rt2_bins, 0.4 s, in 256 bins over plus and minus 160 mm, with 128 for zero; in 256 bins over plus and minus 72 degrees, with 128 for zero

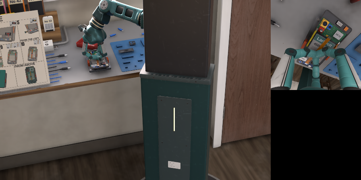R 181 406 28, 0 0 -100, 49 -87 0, 0, tips 0 -6 136, 6 3 136, -6 3 136. Base. Camera -1395 -237 979, 80 24 -55, 26 -96 -5

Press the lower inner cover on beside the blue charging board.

0 129 128 130 128 128 128 255 128 113 140 146 138 147 111 137 147 128 128 128
